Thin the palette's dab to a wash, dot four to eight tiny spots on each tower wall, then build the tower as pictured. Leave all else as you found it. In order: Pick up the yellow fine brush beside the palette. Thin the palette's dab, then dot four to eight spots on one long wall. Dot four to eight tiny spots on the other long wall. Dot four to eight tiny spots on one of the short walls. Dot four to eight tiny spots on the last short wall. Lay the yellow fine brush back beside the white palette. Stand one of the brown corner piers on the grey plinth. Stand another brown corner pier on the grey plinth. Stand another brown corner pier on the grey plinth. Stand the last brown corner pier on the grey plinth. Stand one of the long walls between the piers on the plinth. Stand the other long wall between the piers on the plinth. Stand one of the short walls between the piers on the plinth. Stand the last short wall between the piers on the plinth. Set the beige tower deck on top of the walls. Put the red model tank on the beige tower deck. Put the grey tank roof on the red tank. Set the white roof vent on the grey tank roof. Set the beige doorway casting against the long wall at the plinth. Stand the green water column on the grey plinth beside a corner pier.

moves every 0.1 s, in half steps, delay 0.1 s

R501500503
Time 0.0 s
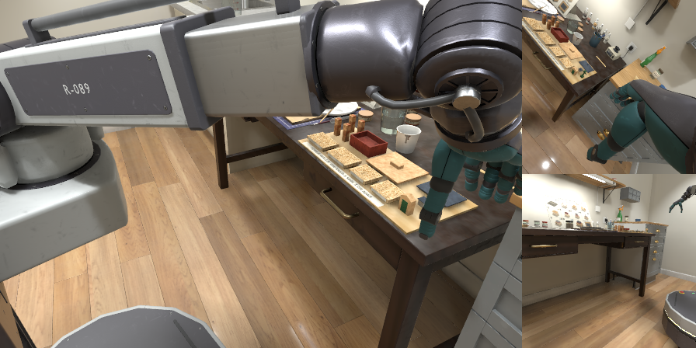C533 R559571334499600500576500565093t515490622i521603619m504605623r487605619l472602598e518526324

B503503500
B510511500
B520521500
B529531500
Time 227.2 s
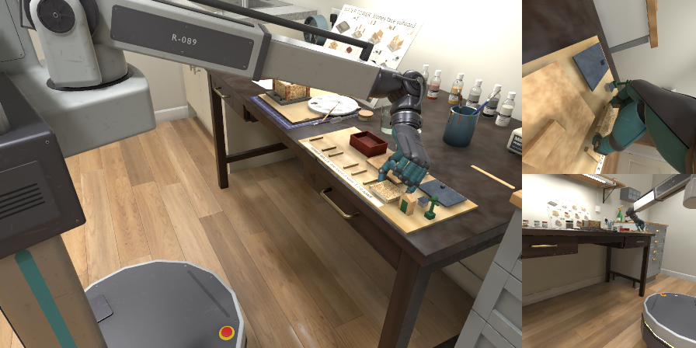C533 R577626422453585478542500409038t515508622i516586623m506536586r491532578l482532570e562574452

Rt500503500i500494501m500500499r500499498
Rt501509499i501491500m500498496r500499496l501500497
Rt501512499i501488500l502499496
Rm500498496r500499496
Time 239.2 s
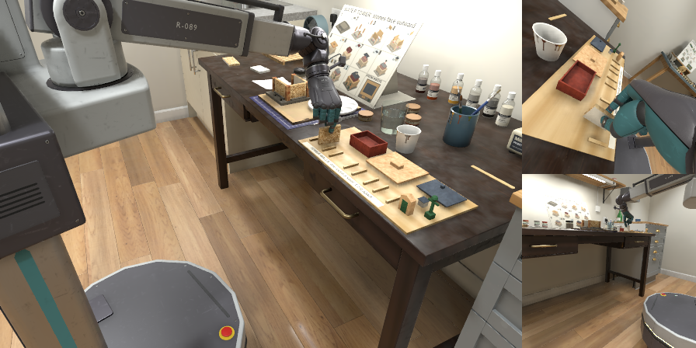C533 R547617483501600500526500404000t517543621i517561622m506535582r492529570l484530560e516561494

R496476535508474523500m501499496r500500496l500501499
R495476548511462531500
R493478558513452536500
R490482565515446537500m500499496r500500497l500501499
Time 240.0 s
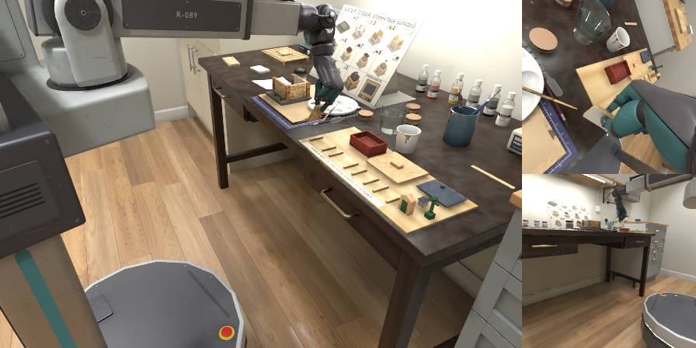C533 R542609503459591503569533435000t517544621i517562622m506535578r492528565l483531556e522549502

R488488571523440529500m500499496
R488488571522438524500m500499496
R485486572523436523500
R485486572526438522500m501499497
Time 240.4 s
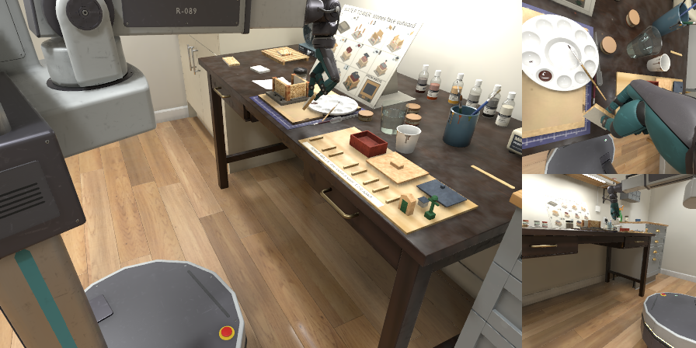C533 R539606518442581493580555476000t516544621i517562622m506534574r492528564l483531556e526546509

R485486572527438518500
R485486572528438516500t502516493m500499497
R483486571530438512500
R483486571530438511500
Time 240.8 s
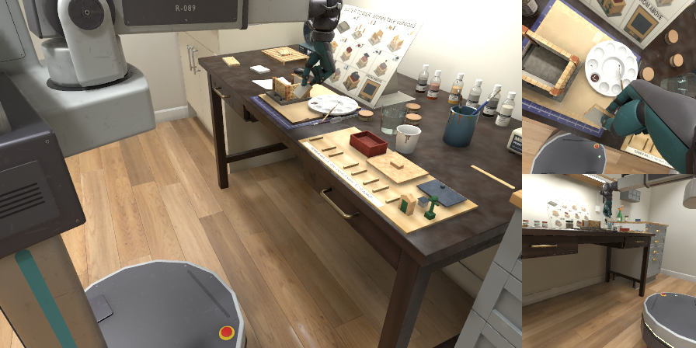C533 R535602532437575479572566522000t516544621i517562622m507533572r492528564l483531556e529544517

R484486569531438509500
R481484570533438505500
R481484570533438503500
R480484568534440501500
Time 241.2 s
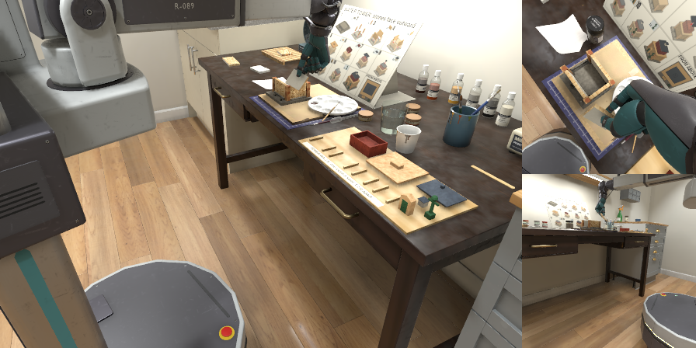C533 R531599547445577468547560564000t516544621i517562622m507533571r492528564l483531556e530543525

R482486568537440500500
R480486568538440497500
R480490568539442495500
R481492566540444493500
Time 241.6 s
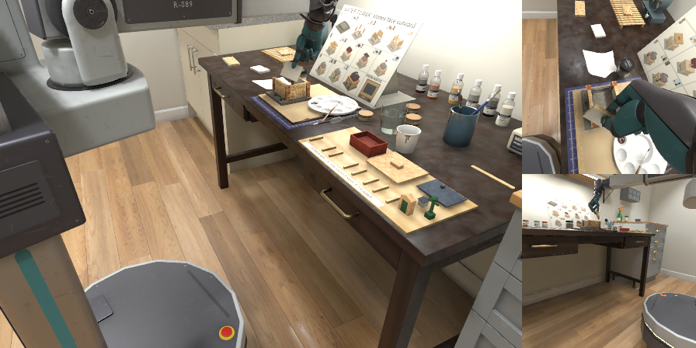C533 R528596561461586467512540591000t516544621i517562622m507533571r492528564l483531556e530542533

R480496563541446491500
R481500561541448489500
R485504552537456489500
R489508543530466491500
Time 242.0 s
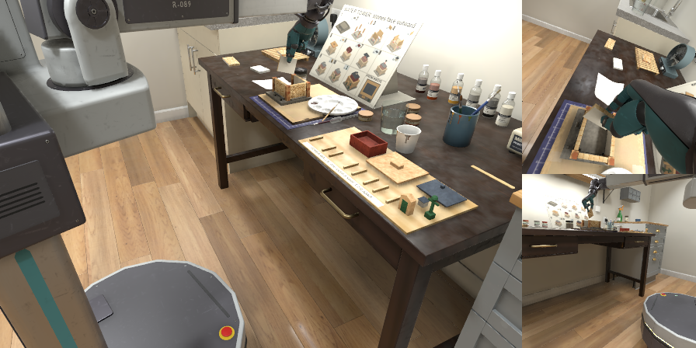C533 R524596575477595481475514596000t516544621i517562622m507533571r492528564l483531556e529543540

R493512527520478493500
R496512514510488496500
R498508504
R500502500502498501500
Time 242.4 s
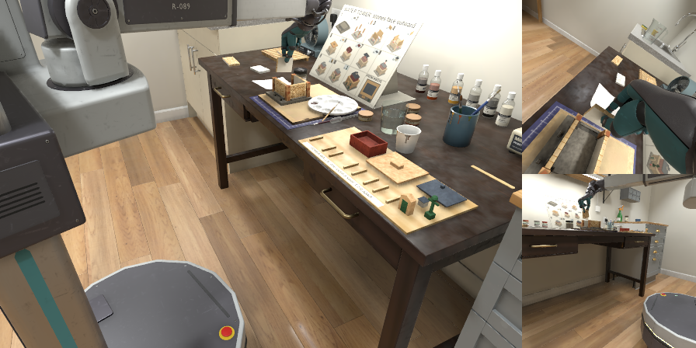C533 R522598582485599492458501591000t516544621i517562622m507533571r492528564l483531556e528547543

Rt503516492
R503500499
hold
hold
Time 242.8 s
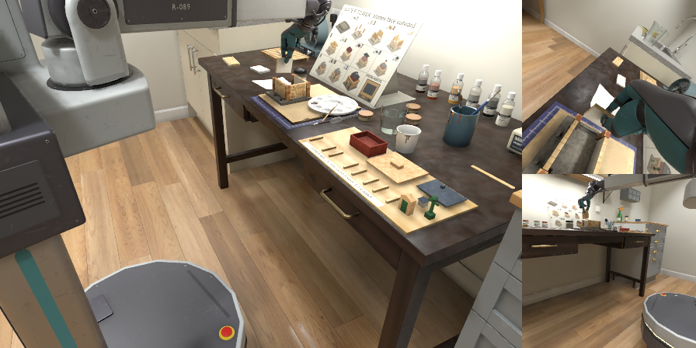C533 R522598583485599493457500590000t517544621i517562622m507533570r492528564l483531556e528547543

hold
hold
R505502493503506503500
R508506486507510505500
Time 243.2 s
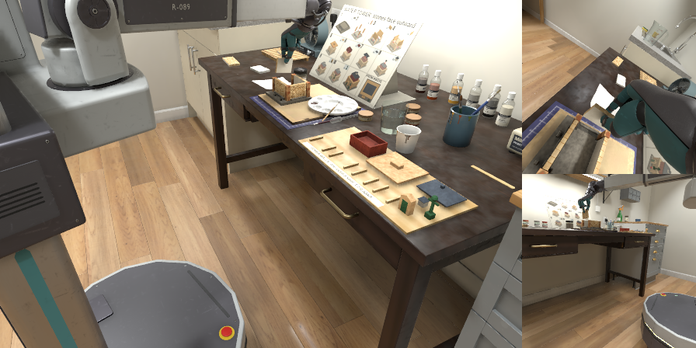C533 R522599583485599493457500590000t517544621i517562622m507533570r492528564l483531556e528547543

R505510487505508504500
R502512494
R503512499
R502508501
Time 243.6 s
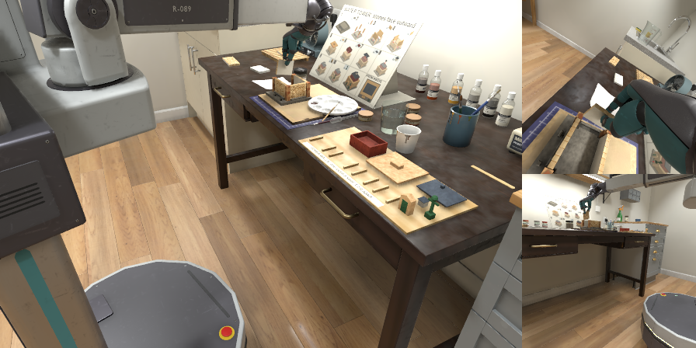C533 R523600581482598496462496592000t517544621i517562622m507533570r492528564l483531556e529550539

R504504502
R506502500501500498500
R503502499504500491500
R495504496507500483500
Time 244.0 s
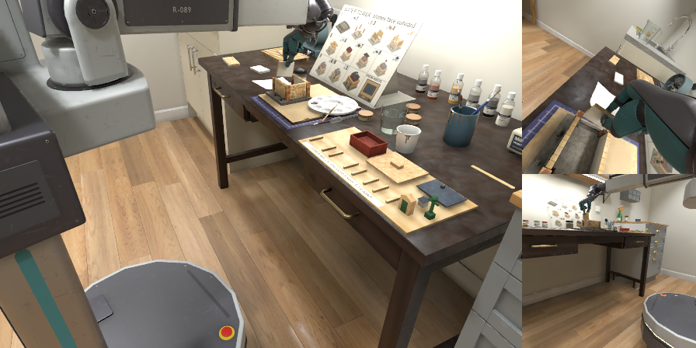C533 R523602581483598497462496592000t517544621i517562622m507533570r492528564l483531556e529551540

R490506494508500480500
R488512493510500480500
R492518494507500488500
R497524497502500494500
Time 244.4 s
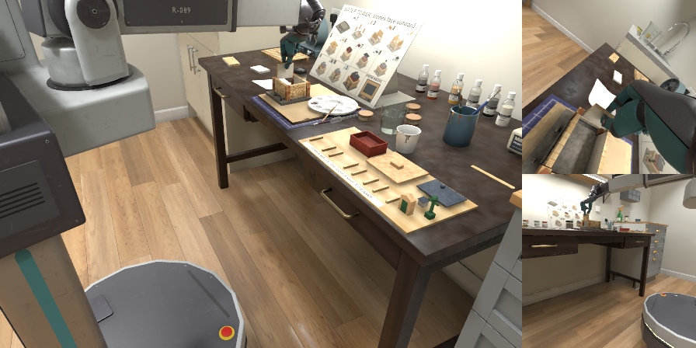C533 R522604581495600502462496592000t517544621i517562622m507533570r492528564l483531556e522551536

R501528498
R501528498
R503522499
R502514501
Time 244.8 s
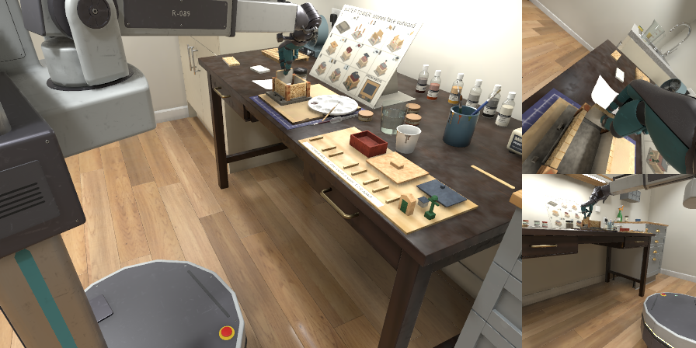C533 R521609580498600503461496592000t517544621i517562622m507533570r492528564l483531556e520556535

R502508501
hold
R501500498
hold
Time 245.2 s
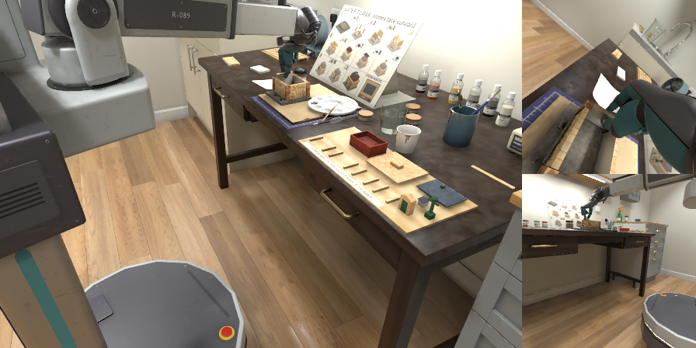C533 R521611580498600503461496592000t517544621i517562622m507533570r492528564l483531556e521558535

hold
hold
R503502499
R503504499502498501500
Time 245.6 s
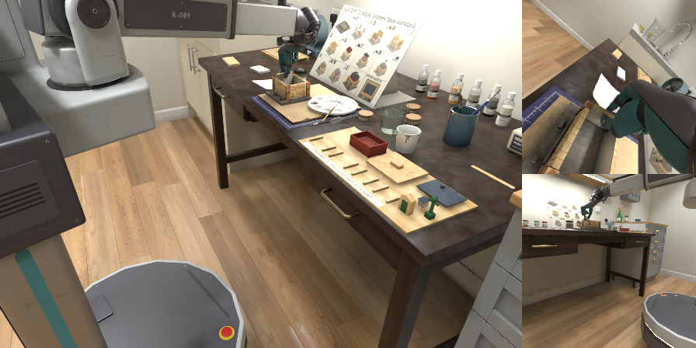C533 R521611580498600503461496592000t517544621i517562622m507533570r492528564l483531556e520558535

R503508499
R501512498
R500512500
R500508500
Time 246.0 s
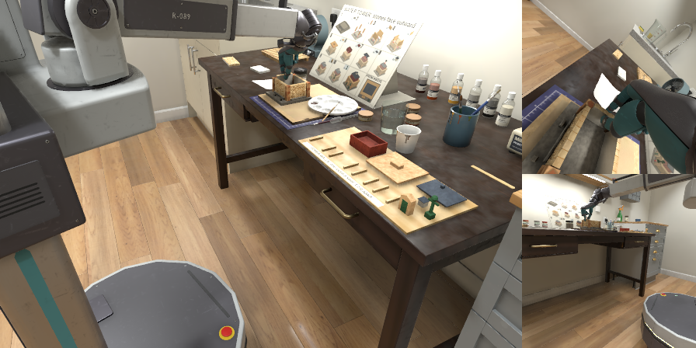C533 R521613580497600504461495592000t517544621i517562622m507533570r492528564l483531556e521560535

hold
R503502499
hold
hold
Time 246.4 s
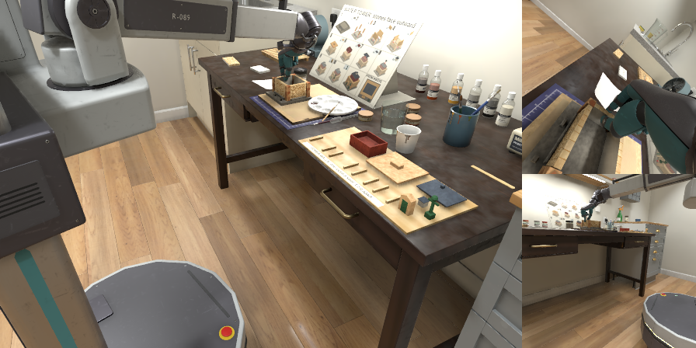C533 R521614580497600504461495592000t517544621i517562622m507533570r492528564l483531556e521561535

hold
hold
hold
hold
